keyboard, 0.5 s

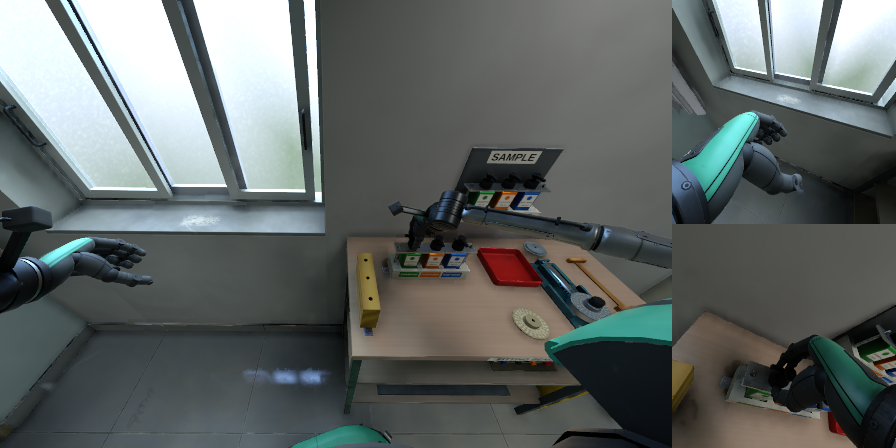R 235 462 463, -1 100 1, 21 -1 98, 27, tips 15 25 124, 24 67 125, 6 67 125, -10 43 56, -22 42 51. L -370 345 271, 42 82 38, 66 1 -75, 64, tips 15 -7 124, 21 -86 125, 4 -86 126, -12 -87 121, -28 -89 109. Base. Camera 599, 1 65 76, 100 -1 0

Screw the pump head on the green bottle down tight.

R> z29 thumb 0 -14 0 index 0 14 0 middle 0 15 0 ring 0 -1 5 little -1 -1 3
